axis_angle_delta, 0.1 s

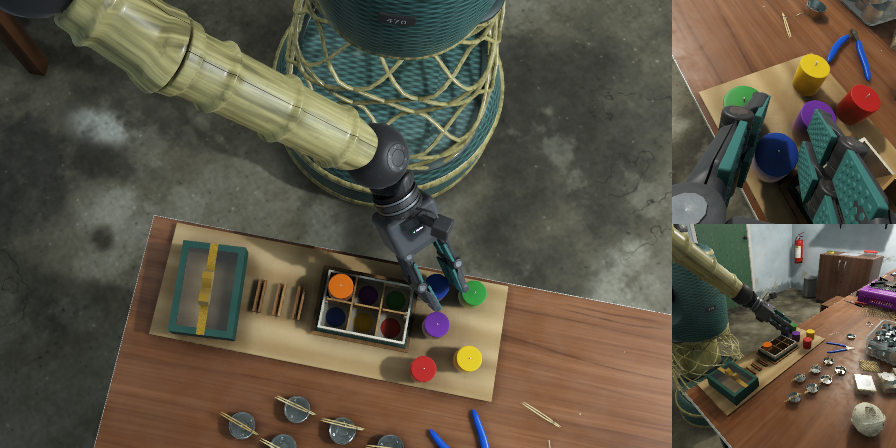R 603 122 70, 56 52 -65, 68 -73 0, 35. Camera 823 3 1236, -24 -4 -97, -16 99 0

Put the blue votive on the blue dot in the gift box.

position: 0.0 0.1 0.7; rotation: -0.95 -0.14 0.29 0.1; gripper: 3.2
